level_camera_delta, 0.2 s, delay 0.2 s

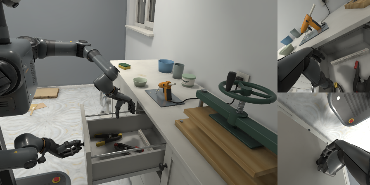R -251 606 713, 86 -7 51, -11 94 31, 25, tips 17 24 124, 25 67 125, 6 64 125, -14 58 121. L -41 518 883, 9 100 -3, -82 6 -57, 74, tips 17 -1 124, 28 -92 125, 6 -92 125, -17 -93 121. Camera 689, 3 40 91, 100 -6 0

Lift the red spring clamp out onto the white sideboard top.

R496501499500500500486t504536486i498478492m500489495r500500500 L500557449496467502501t500500500i500500500m500501500r500500500
